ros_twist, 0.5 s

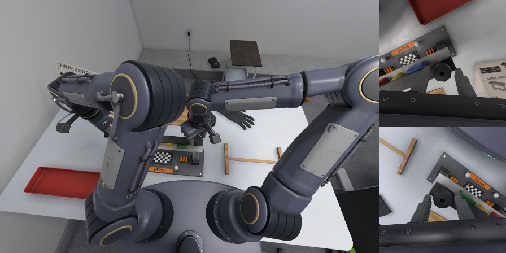R 309 -28 275, 0 0 -100, -55 83 0, 43. L 342 321 275, 0 0 -100, 57 82 0, 45. Base. Head 0 58. Camera 41 0 788, 53 0 -85, 0 -100 0

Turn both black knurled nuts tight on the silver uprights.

right_twist: {linear: {x: 0.000, y: 0.000, z: 0.000}, angular: {x: 0.00, y: 0.00, z: -0.06}}
right_gripper: {position: 0.019}
left_twist: {linear: {x: 0.000, y: 0.000, z: 0.000}, angular: {x: 0.00, y: 0.00, z: -0.06}}
left_gripper: {position: 0.019}
cmd_vel: {linear: {x: 0.000, y: 0.000}, angular: {z: 0.000}}
head: {pan: 0.00, tilt: 0.00}
